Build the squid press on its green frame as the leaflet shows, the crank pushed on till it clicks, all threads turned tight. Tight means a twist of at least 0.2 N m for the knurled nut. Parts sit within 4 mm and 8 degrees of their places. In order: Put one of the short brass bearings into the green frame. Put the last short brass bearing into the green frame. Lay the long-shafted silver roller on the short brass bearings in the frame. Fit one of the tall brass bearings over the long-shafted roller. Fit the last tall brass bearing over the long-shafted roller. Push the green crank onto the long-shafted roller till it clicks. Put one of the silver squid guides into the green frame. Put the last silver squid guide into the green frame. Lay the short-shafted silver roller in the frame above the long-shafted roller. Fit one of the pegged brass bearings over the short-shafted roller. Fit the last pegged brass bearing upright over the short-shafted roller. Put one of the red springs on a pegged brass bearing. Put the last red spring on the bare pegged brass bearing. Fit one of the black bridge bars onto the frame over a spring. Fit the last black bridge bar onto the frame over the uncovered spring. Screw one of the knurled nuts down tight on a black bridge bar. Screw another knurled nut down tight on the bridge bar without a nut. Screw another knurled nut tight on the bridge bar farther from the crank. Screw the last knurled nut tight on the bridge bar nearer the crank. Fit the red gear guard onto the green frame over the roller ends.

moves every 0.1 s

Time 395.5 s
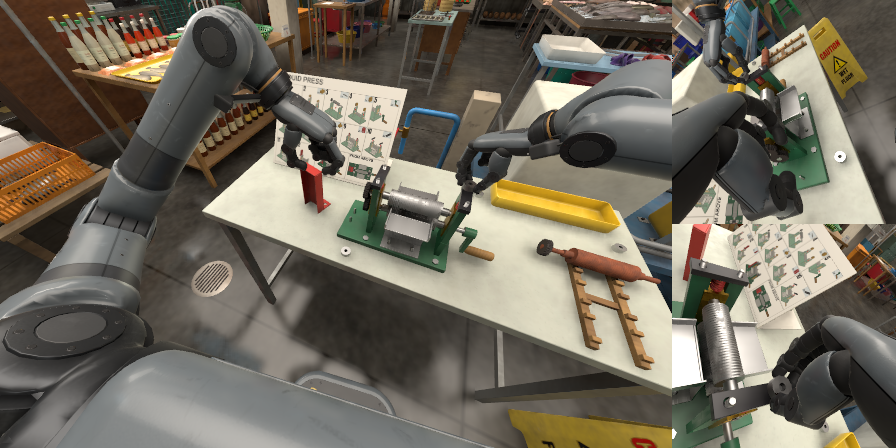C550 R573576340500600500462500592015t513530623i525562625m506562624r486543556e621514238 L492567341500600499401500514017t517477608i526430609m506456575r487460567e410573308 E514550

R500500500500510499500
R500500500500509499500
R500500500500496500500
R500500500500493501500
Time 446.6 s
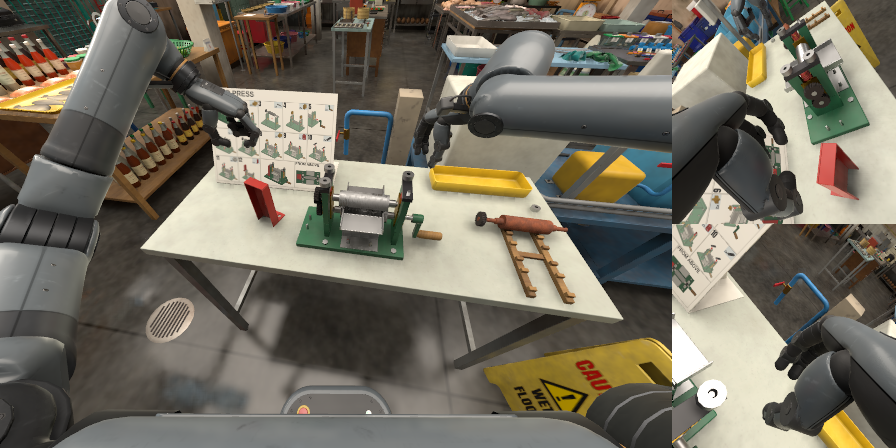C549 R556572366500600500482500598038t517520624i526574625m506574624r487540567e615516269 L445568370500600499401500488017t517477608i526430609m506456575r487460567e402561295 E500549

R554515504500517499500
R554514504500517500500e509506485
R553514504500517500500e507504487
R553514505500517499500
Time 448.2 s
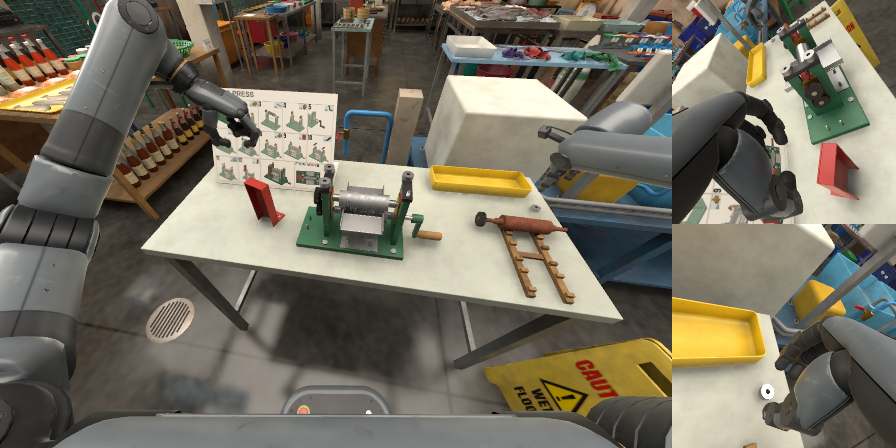C549 R651599373500600499576501565038t517520624i526574625m506574624r487540567e620527268 L445568370500600499401500488017t517477608i526430609m506456575r487460567e402561295 E500549

R540515503500514499500e491507521
R525516503500508499500e494510515
R511515501
R503508500
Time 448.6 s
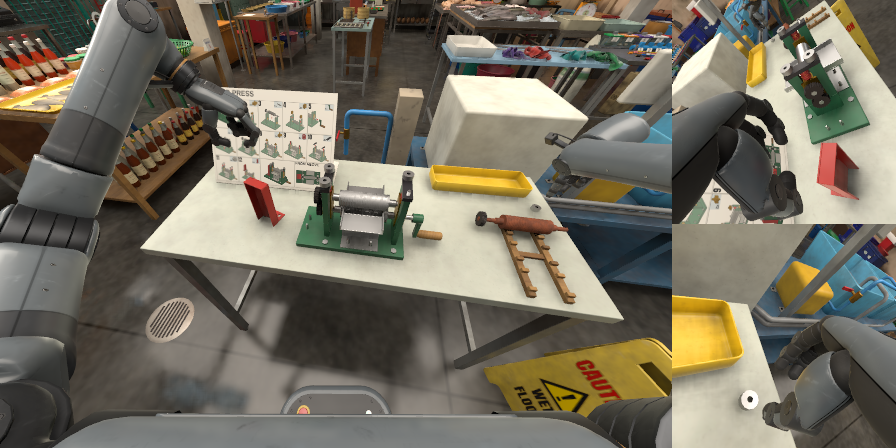C549 R661605374500600499583500556038t517520624i526574625m506574624r487540567e618531275 L445567370500600499401500488017t517477608i526430609m506456575r487460567e402561295 E500549

hold
hold
hold
hold
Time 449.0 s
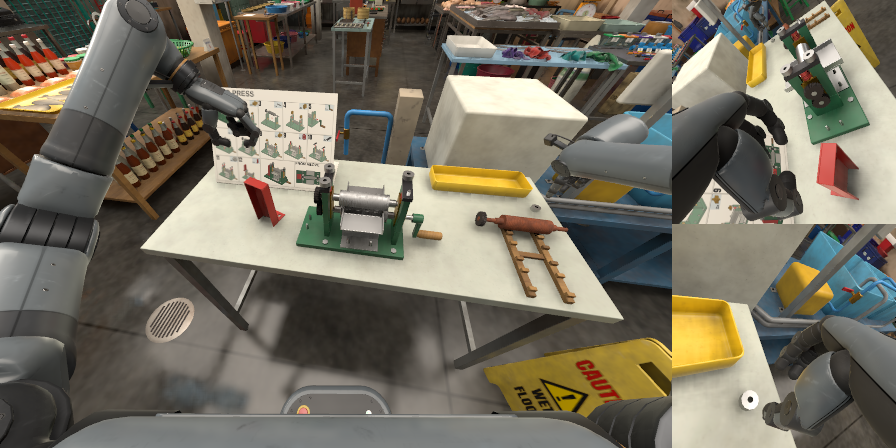C549 R661605374501600499582500557038t517520624i526574625m506574624r487540567e618531275 L445567370500600499401500488017t517477608i526430609m506456575r487460567e402561295 E500549

R499507501
R499516502500501501500
R499525502
R499530502
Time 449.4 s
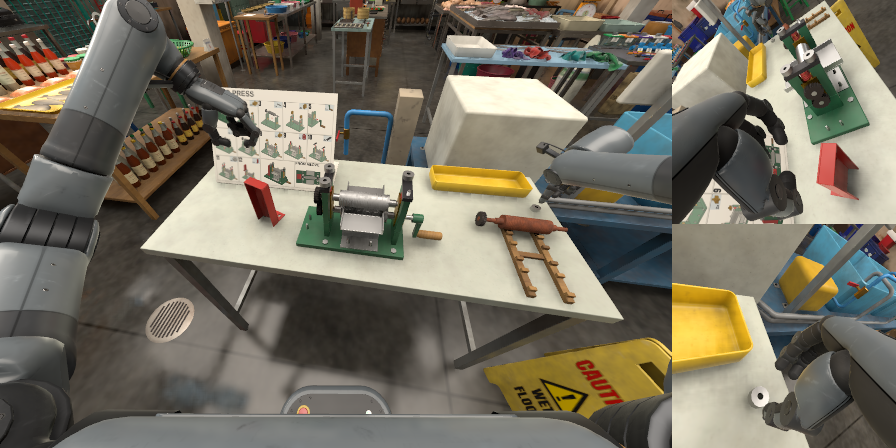C549 R660613375500600499583501556038t517520624i526574625m506574624r487540567e617534277 L445567370500600499401500488017t517477608i526430609m506456575r487460567e402561295 E500549

R499529501
R500523500
R500517500
R500513500
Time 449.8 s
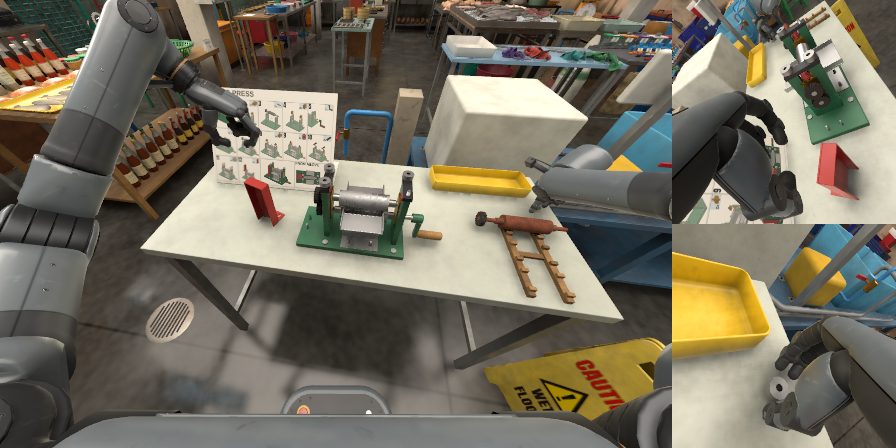C549 R660622375500600499583501556038t517520624i526574625m506574624r487540567e616539280 L445567370500600499401500488017t517477608i526430609m506456575r487460567e402561295 E500549

R500506500
hold
R500500499
Rt500503500i500497500m500498500
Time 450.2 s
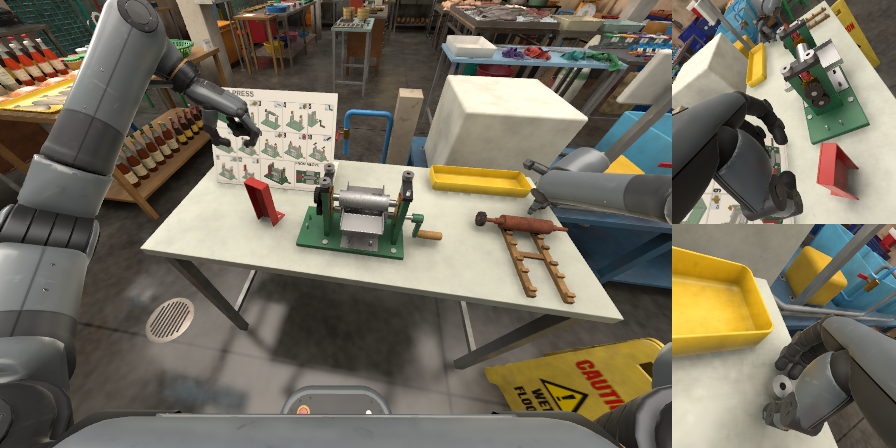C549 R660623375500600499583501556038t517520624i526574625m506574624r487540567e616539280 L445567370500600499401500488017t517477608i526430609m506456575r487460567e402561295 E500549

Rt500509500i499491500m500492500
Rt500512500i499488500m500489500
Rt500505500i500495500m500495500
Rt500505499i500497499m500498499r500500499
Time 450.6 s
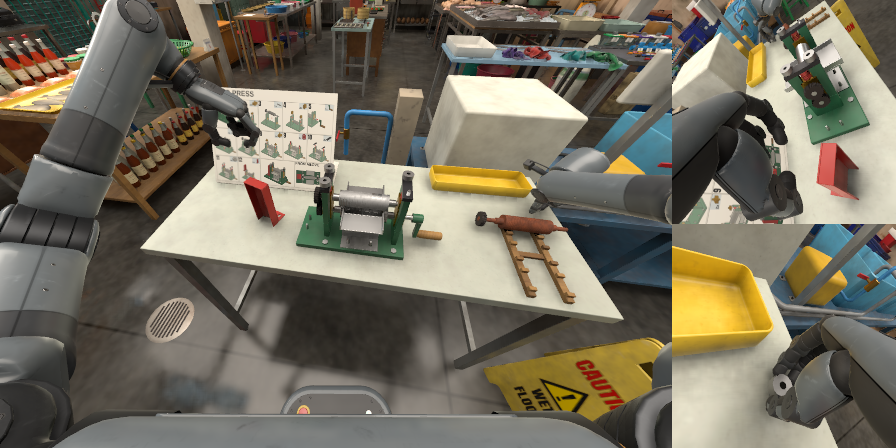C549 R660623375500600499583501556021t517528624i525566625m506566624r487540567e616539280 L445567370500600499401500488017t517477608i526430609m506456575r487460567e402561295 E500549

Rt501510497i500495498m500497498r500500497
Rt502515496i499492498m500494498
Rt502514496r500500497
Rt502514496i499491498m500493498r500500497
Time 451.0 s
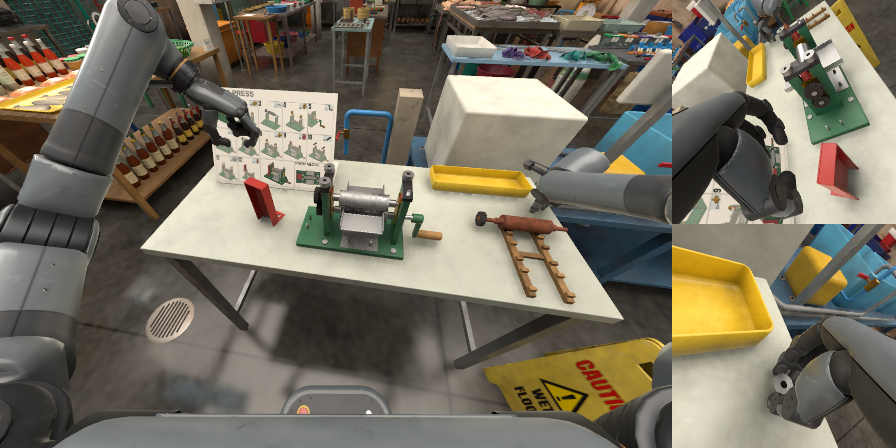C549 R660623375500600499583501556017t517531623i525565625m506565624r487540563e616539280 L445567370500600499401500488017t517477608i526430609m506456575r487460567e402561295 E500549

Rt502514496r500500497
Ri499490497m500493498r500500497
R499498500t502515496r500500497
R497489499e500490497
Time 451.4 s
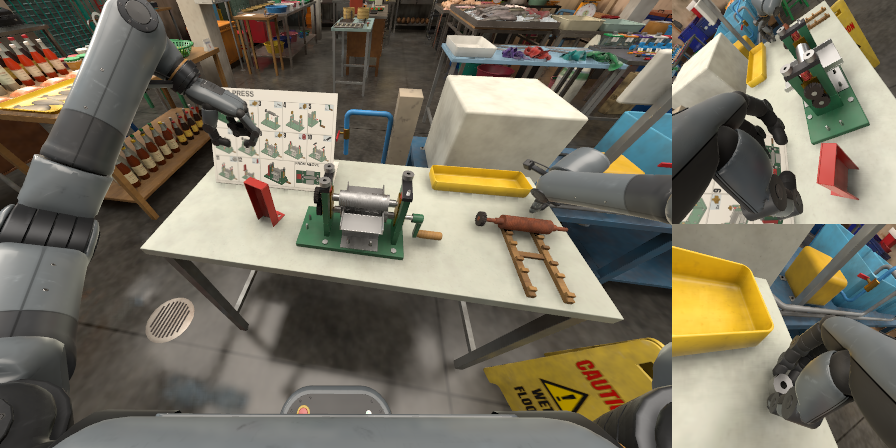C549 R660623375500600499583501556017t517531623i525564625m506564624r487540559e616539280 L445567370500600499401500488017t517477608i526430609m506456575r487460567e402561295 E500549

R495480499500498500500i499491497r500501498
R490479497500492500500
R486483495500486500500
R482487495500483500500t502515495r500501499
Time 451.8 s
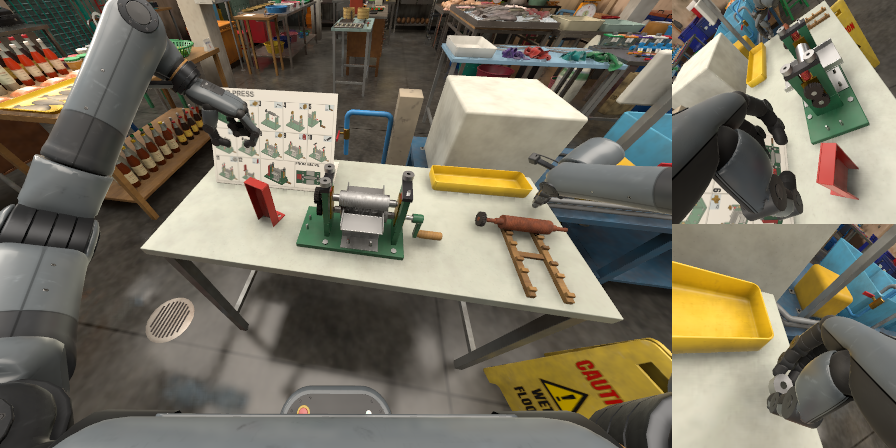C549 R655615373500600499574500567017t517530623i525564624m506564624r487541558e618534275 L445568370500600499401500488017t517477608i526430609m506456575r487460567e402561295 E500549

R479489494500481501500
R477489494500481501500t502516495r500501499
R477489494500481500500m500493497r500501499
R477490493500481500500
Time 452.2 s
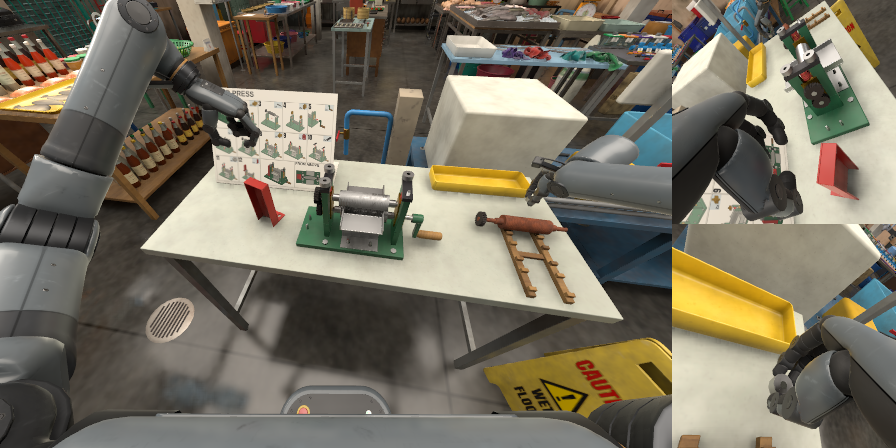C549 R645611371500600499552501585017t517531623i525564624m506564624r486543556e622530267 L445568370500600499401500488017t517477608i526430609m506456575r487460567e402561295 E500549

R477490493500481501500
R477490493500481501500
R477490493500481500500t502515496i499492498m500494498
R477490494500481500500t502516495i499491498m500493498
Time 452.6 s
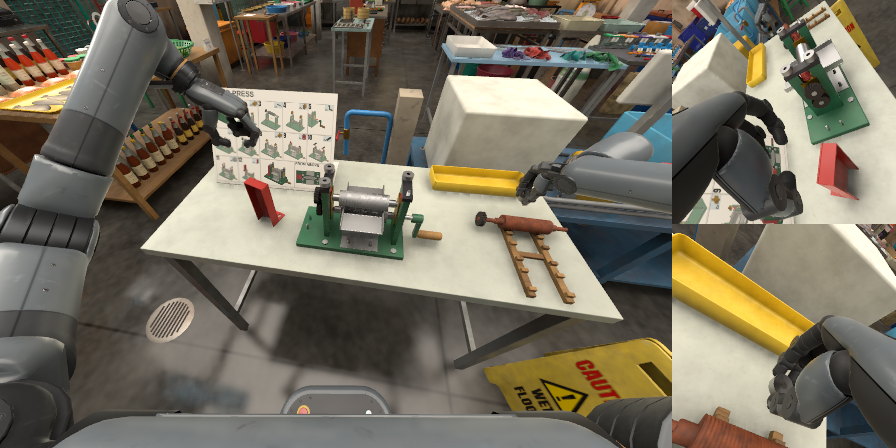C549 R635607368500600499526500597017t517531623i525564625m506564624r486543556e623528260 L445568370500600499401500488017t517477608i526430609m506456575r487460567e402561295 E500549

R477490494500481500500t502515496i499492498m500494498
R477490493500481501500t502513497i499492498
R477490493500481501500t502511497i500493498m500495498
R477490493500481500500t502513496m500494498
